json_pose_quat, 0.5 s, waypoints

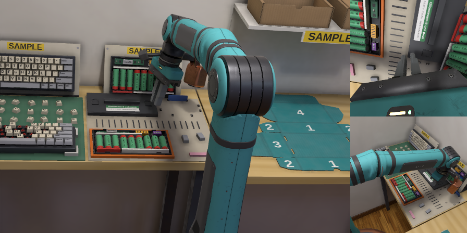R 587 -123 58, 0 22 -98, 100 3 0, 12. Camera -721 670 917, 72 -48 -51, -49 -86 12
{"arm": {"position": [0.587, -0.123, 0.058], "rotation": [0.078, -0.694, -0.712, -0.077], "gripper": 0.012}}

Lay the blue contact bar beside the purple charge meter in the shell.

{"arm": {"position": [0.637, -0.233, 0.052], "rotation": [0.070, -0.810, -0.574, -0.100]}}
